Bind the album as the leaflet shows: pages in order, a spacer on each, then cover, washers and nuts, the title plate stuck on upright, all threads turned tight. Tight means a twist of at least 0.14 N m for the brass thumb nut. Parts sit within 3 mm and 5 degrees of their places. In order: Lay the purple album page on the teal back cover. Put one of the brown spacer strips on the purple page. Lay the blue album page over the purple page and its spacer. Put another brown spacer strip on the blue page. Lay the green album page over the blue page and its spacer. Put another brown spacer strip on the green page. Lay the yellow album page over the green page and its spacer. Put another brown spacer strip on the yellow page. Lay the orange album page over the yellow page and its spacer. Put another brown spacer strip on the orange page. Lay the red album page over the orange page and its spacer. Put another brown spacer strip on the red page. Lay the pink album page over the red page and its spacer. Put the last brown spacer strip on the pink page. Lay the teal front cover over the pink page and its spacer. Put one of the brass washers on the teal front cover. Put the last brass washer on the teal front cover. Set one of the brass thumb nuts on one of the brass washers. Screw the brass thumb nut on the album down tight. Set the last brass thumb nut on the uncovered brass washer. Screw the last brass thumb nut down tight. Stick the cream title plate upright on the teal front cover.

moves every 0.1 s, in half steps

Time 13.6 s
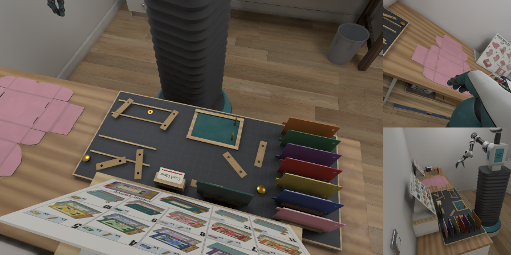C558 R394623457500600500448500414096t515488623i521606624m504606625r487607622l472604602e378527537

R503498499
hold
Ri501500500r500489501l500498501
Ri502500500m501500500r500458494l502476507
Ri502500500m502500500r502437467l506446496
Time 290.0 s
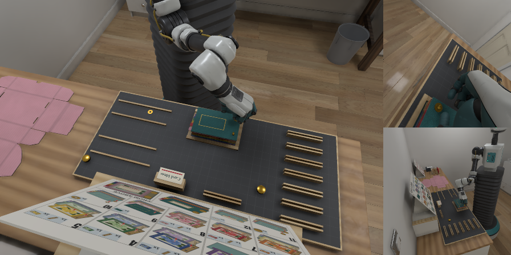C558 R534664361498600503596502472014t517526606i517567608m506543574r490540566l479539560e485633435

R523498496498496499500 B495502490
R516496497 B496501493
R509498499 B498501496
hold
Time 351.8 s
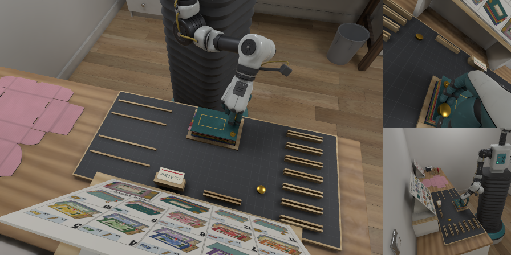C558 R535666360500600500465500406025t515524624i524563625m506565625r490541557l478541551e498641443

R500496504500374500500m500507500r500499503l500498505
R503496503500374500500t500498500r500501505
R503498503500374500500t500502500r500499505
R505498504501378498500l501500502
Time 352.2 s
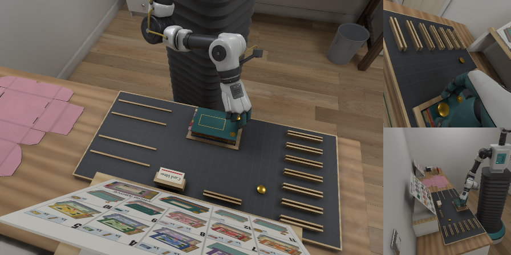C558 R535666360499600499536500407034t515521624i524570625m506571625r490541562l478539556e471636438

R504498506501382498500r500499503l501500502
R504496506503390499500
R502496505503396499500r500500502l500500502
R503496503503402499500
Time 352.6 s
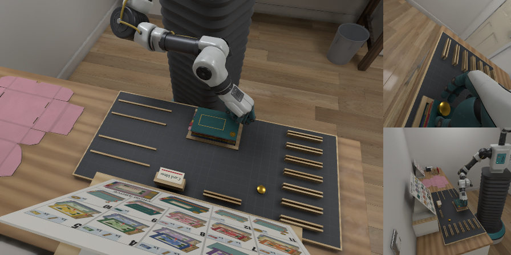C558 R535666361499600500593501463032t515523624i524570625m506571625r490540566l479539558e452620421

R501498503501404498500
R501496503501404498500l500500501
R499496502503402499500t500505500i500495500m500496500
R501494503503394499500
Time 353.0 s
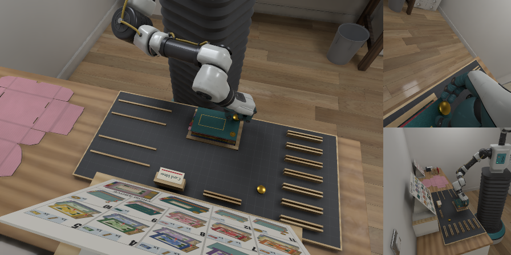C558 R535666361499600499597501526028t515526624i524568625m506569625r490540566l479539560e456615411

R503494503503396499500t500505500i500495500m500496500
R503494503503426499500t499505500i500495500m500496500
Rt499500500i500495500m500496500
R500496504i500495500m500496500
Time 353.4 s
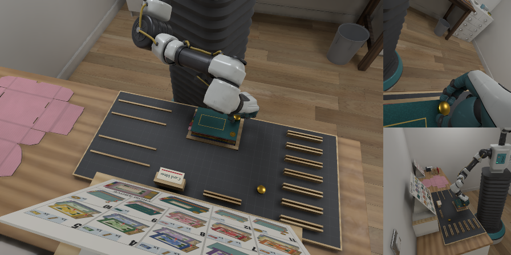C558 R535666361500600500578500562021t515528625i524563626m506564625r490540566l479539560e470618406

Ri500499500m500496501
Rm500496500
Rt500503500i500498500m500499500
Rt501510498i499495499m500497498r500501499l500500499
Rt501517496i499492498m500494497r500500497l501500497
